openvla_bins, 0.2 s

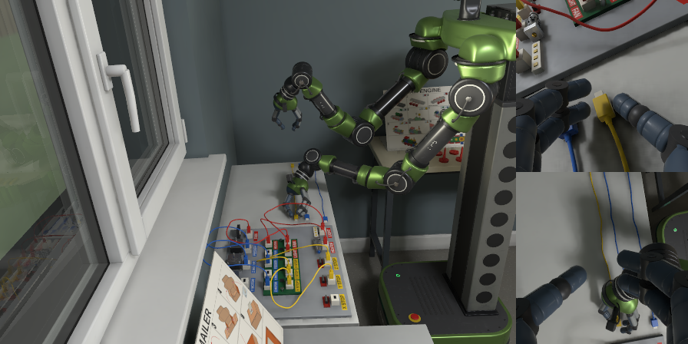R 119 -181 1682, 15 70 69, 98 -4 -17, 27, tips 0 -22 145, 12 22 147, -12 21 146. L 141 153 1617, -11 83 -54, -83 23 52, 19, tips 0 18 145, 12 -18 146, -12 -17 146. Base. Camera 877, -8 -90 -44

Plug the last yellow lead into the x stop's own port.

128 128 128 128 128 128 54 128 128 128 128 128 128 128 128 128 129 131 129 128 128 128 44 128 128 128 128 128 128 128 128 128 128 128 128
